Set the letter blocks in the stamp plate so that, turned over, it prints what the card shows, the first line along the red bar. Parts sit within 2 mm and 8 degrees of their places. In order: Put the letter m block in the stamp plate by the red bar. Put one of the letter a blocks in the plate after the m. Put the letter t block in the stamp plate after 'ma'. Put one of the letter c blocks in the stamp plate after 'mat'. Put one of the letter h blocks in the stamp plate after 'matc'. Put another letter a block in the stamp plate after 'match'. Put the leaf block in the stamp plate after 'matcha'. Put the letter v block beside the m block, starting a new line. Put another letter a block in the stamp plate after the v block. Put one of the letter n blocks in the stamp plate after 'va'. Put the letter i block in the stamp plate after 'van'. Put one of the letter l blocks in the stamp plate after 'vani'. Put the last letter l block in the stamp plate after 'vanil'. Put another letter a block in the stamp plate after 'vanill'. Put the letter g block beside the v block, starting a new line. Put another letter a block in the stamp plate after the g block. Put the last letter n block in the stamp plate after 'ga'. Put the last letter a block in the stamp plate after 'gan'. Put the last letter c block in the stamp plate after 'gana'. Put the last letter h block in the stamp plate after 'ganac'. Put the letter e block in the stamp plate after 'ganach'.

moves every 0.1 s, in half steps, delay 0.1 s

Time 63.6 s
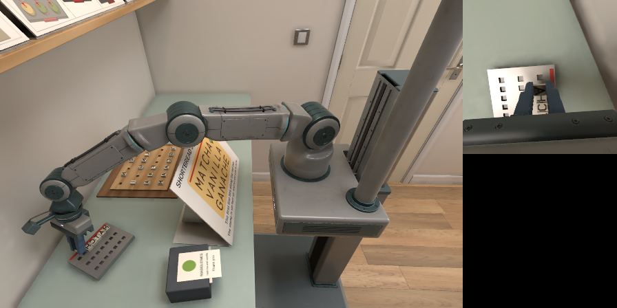C539 R380665344488597477409499542019e467580380

R502500502
hold
hold
R500510502
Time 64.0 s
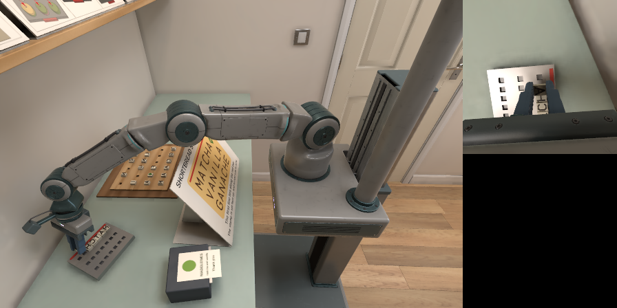C539 R380665344488597477409499542019e467580380

R500522502
R500524502
R500518502
R502518502
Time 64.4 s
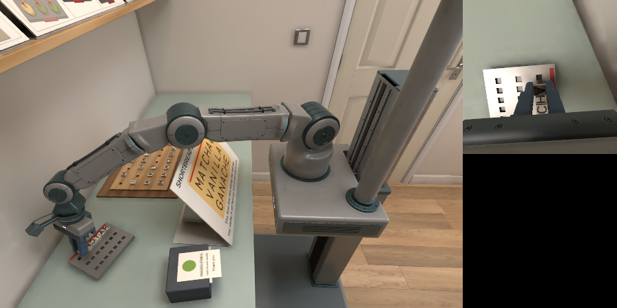C539 R380669344488597477409499542019e467583380

R502518502
R500514500
hold
R498504500
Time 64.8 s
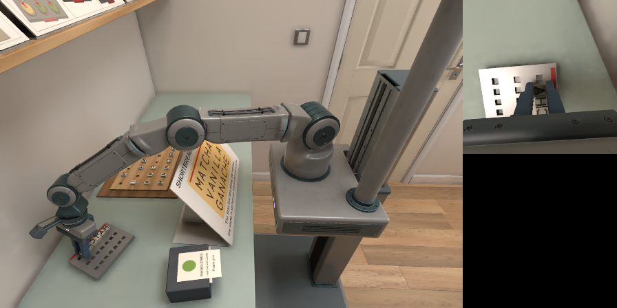C539 R380671344488597477409498542019e467584380

hold
R500500500
hold
hold
hold
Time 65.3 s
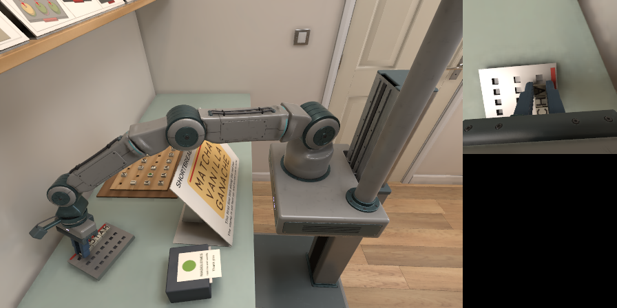C539 R380671344488597477409498541019e467584380

R500502500500500500514
R500502500500500500507
hold
hold
R498500500
